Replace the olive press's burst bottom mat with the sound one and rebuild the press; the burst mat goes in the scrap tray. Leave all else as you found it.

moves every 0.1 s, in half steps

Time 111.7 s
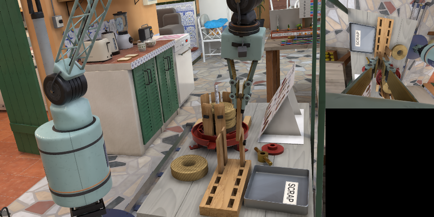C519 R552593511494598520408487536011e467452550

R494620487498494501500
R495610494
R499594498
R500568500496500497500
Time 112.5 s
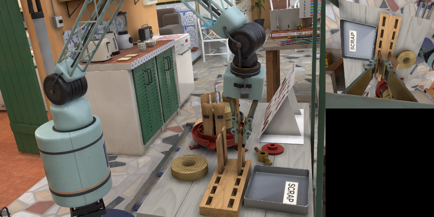C519 R551620510494598519407488534011e477463543

hold
hold
hold
R499506498
R499512498
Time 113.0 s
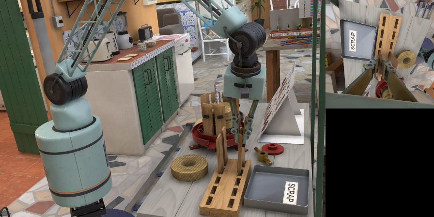C519 R551620510494598519407488534011e477463543

R499512498
R500508500
R503504496
R505502496
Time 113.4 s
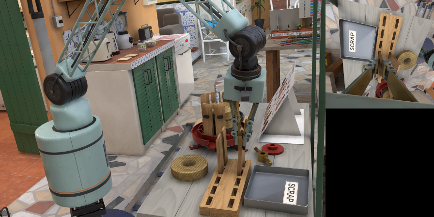C519 R551622509494598519407488534011e478464542

R506502493
R503502492
R496502497496500497500
R491502504492502493500
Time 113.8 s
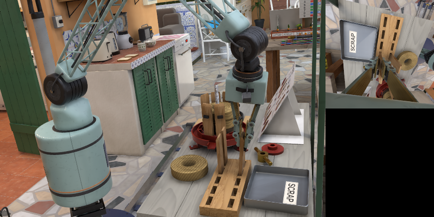C519 R552623508495598519407488534011e479465541

R488500517483502492500
R490502525480500496500
R494506529480500500500
R498514528483500501500
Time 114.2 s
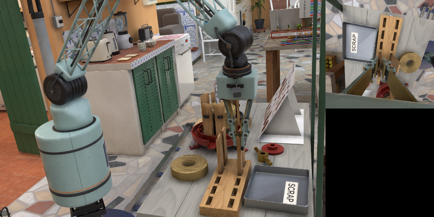C519 R549624513500600506407497536011e475458549

R498518523489500501500
R495520513493500499500
R498518505
R499510503
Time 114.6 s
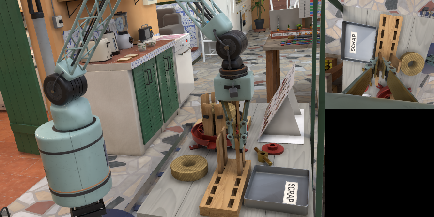C519 R549628516501600499407501536011e476457554

R500504500
hold
hold
R498502501501500502513
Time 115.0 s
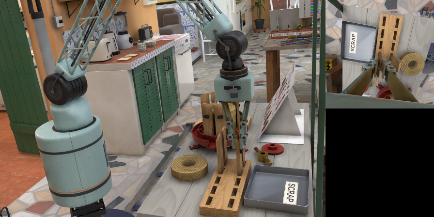C519 R549628516500600500407500536011e477458553

hold
hold
hold
hold
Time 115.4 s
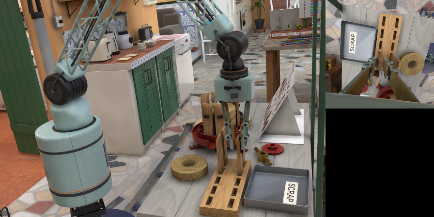C519 R549628516500600500407500536024e477458553

hold
R500484500
R500458500
R500444500500500500540
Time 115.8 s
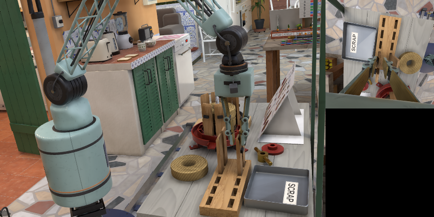C519 R549622516500600500407500536024e475456554

R501448502500500500540
R501448515500500500540
R498442538500500500540
R497434563500500500540
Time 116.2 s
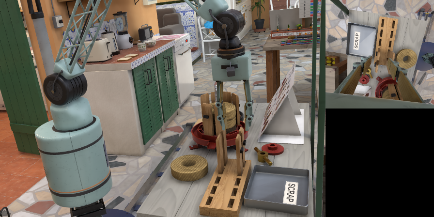C519 R548610522501600499407501536073e468449560

R495426584501500502540
R496422595501500502540
R495422597503500501540
R496428599504500503540
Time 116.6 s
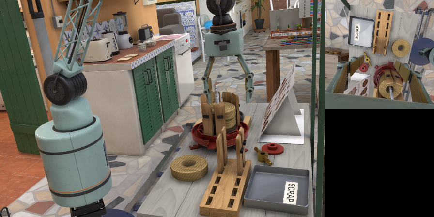C519 R547593543501600499407502537130e458439574

R494432605504500503540
R496438610504500503528
R493444612
R494456615
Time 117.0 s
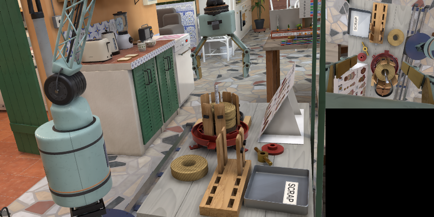C519 R546580567501600498407502537165e448433587

R496472619
R495496613
R496524599
R496556581
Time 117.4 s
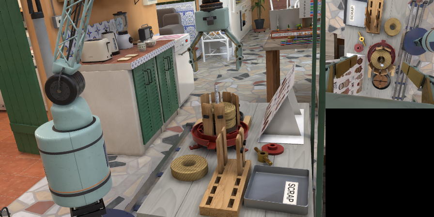C519 R544581590500600498407501537165e445431597

R498588563
R498606543
R498612525
R498608510
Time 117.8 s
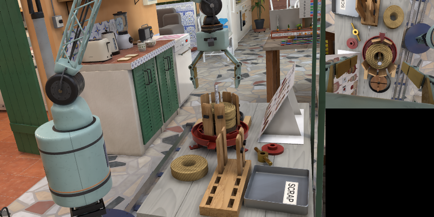C519 R544603598499600499407500537165e457436601

R499600503
R500592500
R500590500
R500586500
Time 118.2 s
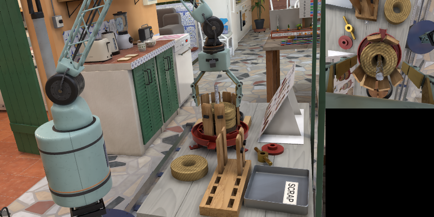C519 R544624598499600500407499537165e471445600

R499576498
R499560498
R500546500
R498528501
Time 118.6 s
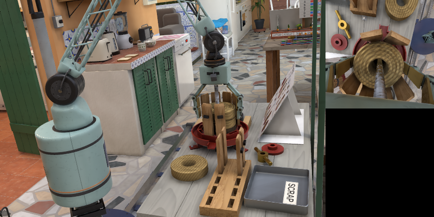C519 R544636598499600500407499537165e481451600

hold
R500500500499500498463
hold
hold
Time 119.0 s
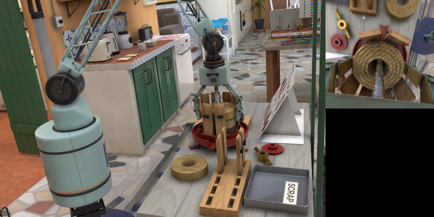C519 R544637598500600500407500537154e481452600

hold
hold
hold
hold
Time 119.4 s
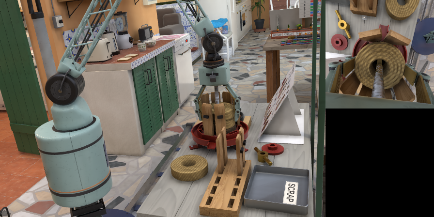C519 R544637598501600500407501537145e481452600

hold
R500494500
R500484500
R500466500
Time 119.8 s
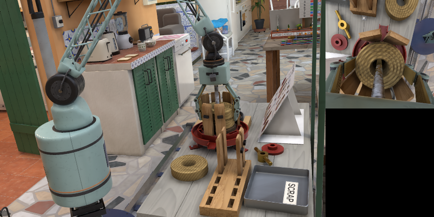C519 R544635598500600500407500537142e480451600

R502442499
R500416500
R500398500
R500386500
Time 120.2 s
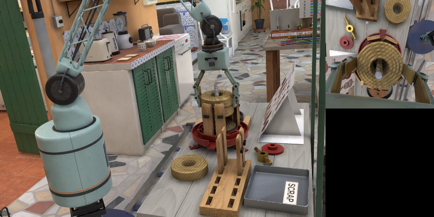C519 R544617598500600500407500537140e469443600

R500384500
R500384500
R500390500
R500404500
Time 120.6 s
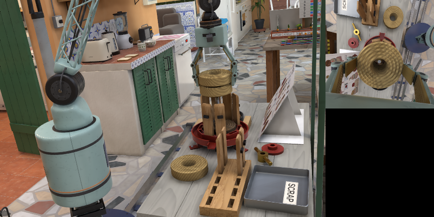C519 R543593598501600500407501537139e453434601

R501422497
R492442484
R479462465
R466484441
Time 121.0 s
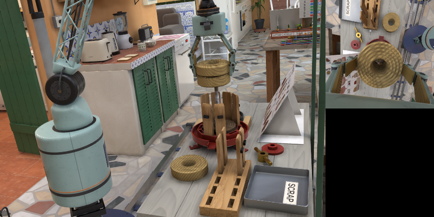C519 R541583593501600500407501537139e445431599

R455498422
R450512413
R448518412499500503500
R448524412
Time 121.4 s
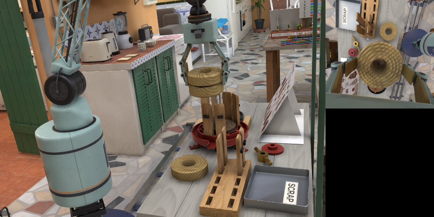C519 R530588574501600502407500536139e439429591

R449528416
R450532417
R450532417
R452534416
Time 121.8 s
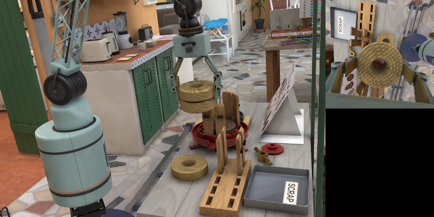C519 R519596555501600502407500536139e438429583

R451538419
R454540420
R452542421
R452544421
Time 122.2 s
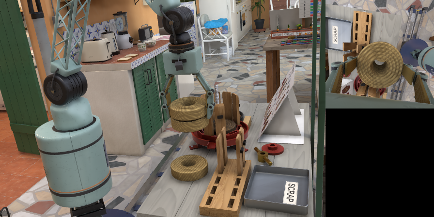C519 R508607537501600502407500536139e440431572

R453546423
R455548424
R456550426
R457554427
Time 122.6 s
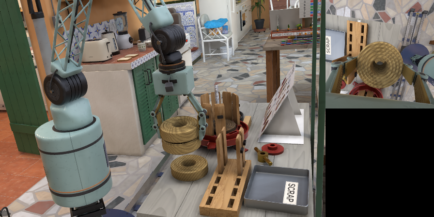C519 R498619520501600502407500536139e444436559

R458558429
R460562433
R464566437
R471570447
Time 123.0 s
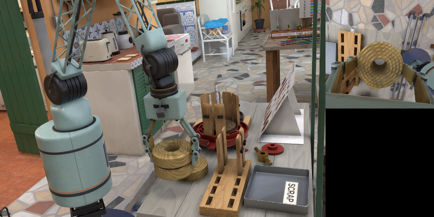C519 R490635505501600502407500536139e448444543

R477570460
R487554477
R496536491
R500514500
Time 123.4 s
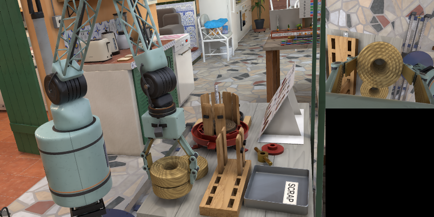C519 R488647501500600501407500537139e454453532

R501500502
hold
R500494500
hold
hold
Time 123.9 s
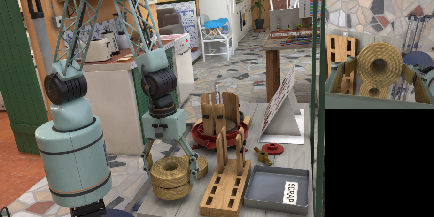C519 R488647501500600500407500536139e455453532

R500514500
R500534500
R500538500
R498526501
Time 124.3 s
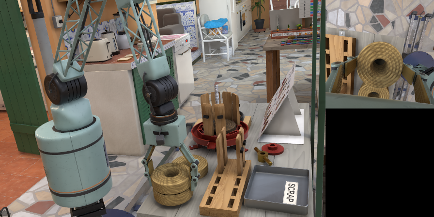C519 R488654501500600501407499536139e459458528

R500520500
R500514500
R500508500
hold
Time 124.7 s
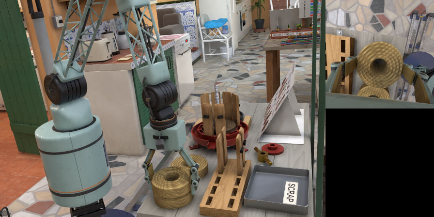C519 R488657501500600500407500536140e461460526

hold
R500506500501500502500
hold
hold
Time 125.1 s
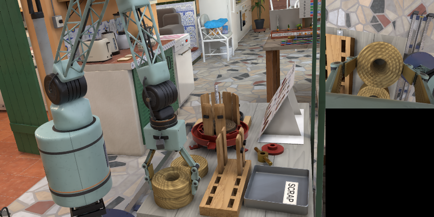C519 R488657501501600500407501536141e461460526

R500494500500500500500
hold
hold
hold
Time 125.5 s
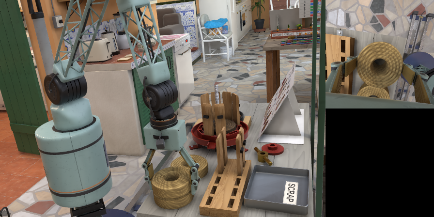C519 R488657501500600500407500536140e461460526

hold
hold
hold
hold
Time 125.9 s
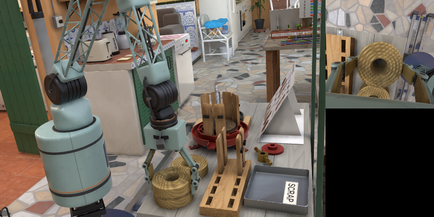C519 R488657501500600500407500536140e461460526

R500504500500500500522
R500508500
R498512501
hold
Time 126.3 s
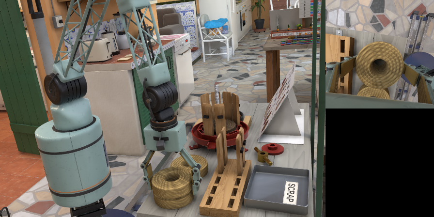C519 R488659501500600500407500536159e461461526

hold
hold
hold
hold
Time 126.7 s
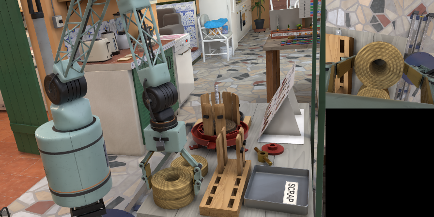C519 R488659501500600500407500536162e462461526

R500490500
R500466500
R500438500500500500503
R501416502501500502503
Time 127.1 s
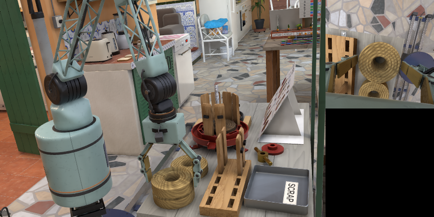C519 R488649501501600500407501536162e457456530

R503406505501500502503
R511410519503500501500
R522418538506500499500
R539426564508500498500
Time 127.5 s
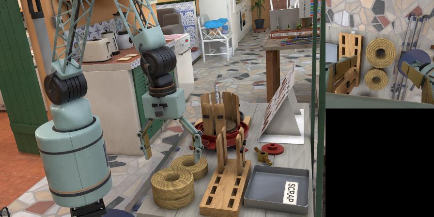C519 R491629507501600501407501536165e447444543

R548434584510500498500
R556444595512500497500
R559454598514500496500
R560462600515500495500
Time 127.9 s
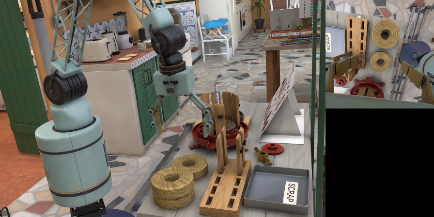C519 R503617528503600506407501537165e444437558

R561468602515498495500
R562470604515498495500
R563474605517500494500
R562478604516500492500
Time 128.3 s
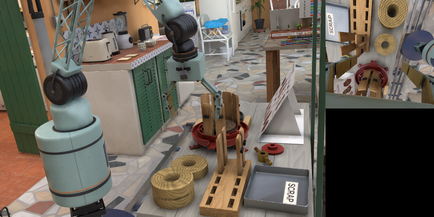C519 R516611550505599514407500536165e446435569

R561480606516500492500
R562482608517500494500
R563484605517500494500
R563488605518500492500
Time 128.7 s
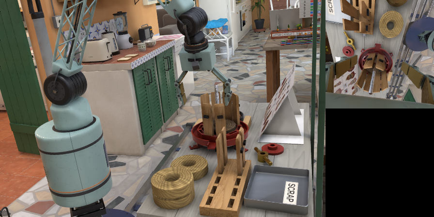C519 R530607573508597521407500536165e450435578

R560490604516500492500
R558494596516500492500
R551496584514500493500
R536500563513500494500
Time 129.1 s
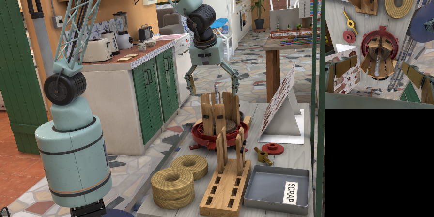C519 R541606593511595528407500536165e455436585

R524512542
R513538518
R505564506505500497500
R500578500
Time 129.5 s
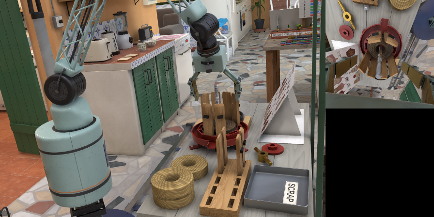C519 R543616597511594531407499536165e463440586

R497584499
R500588500
R500584500
R498576501
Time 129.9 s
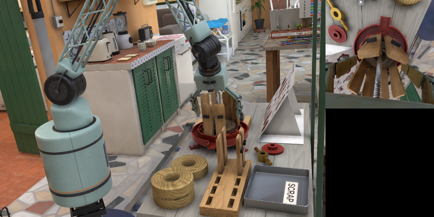C519 R543635597511594532407499536165e477450582

R497562499
R500546500
R500530500
R500514500
